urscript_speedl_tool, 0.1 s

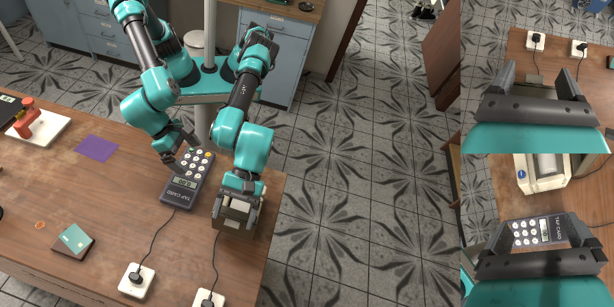R -74 688 507, 61 77 -20, -31 0 -95, 94. L 55 655 304, -24 64 -73, -95 0 31, 73. Camera 867, 6 80 60, 100 -7 0

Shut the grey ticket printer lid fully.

speedl(in_tool([0.001, 0.000, 0.001, 0.00, 0.00, 0.00]), a=5) # right
rq_move(0) # right
speedl(in_tool([-0.011, -0.003, 0.049, 0.00, 0.00, 0.00]), a=5) # left
rq_move(57) # left
